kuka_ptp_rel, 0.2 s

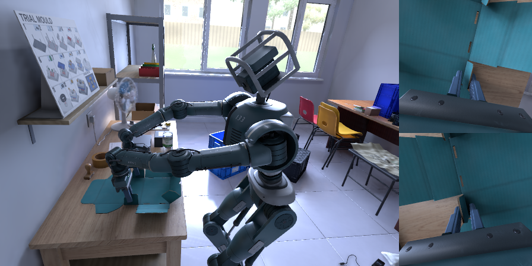R joints 87 11 -119 43 -63 80 -154, 566 -155 42, -23 0 -97, -1 100 0, 20. L joints 76 -2 -86 29 86 -91 33, 565 55 42, -21 0 -98, -2 100 0, 18. Torso joints 358. Base. Camera 370 893 703, -10 -92 -38, -99 9 6

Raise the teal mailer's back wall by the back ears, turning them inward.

R: PTP_REL {A1 -0.06, A2 -0.01, A3 0.00, A4 -0.03, A5 -0.02, A6 -0.03, A7 -0.01}
R: GRIP(17.8)
L: PTP_REL {A1 -0.01, A2 -0.08, A3 0.01, A4 -0.22, A5 0.00, A6 0.01, A7 -0.13}
L: GRIP(16.5)
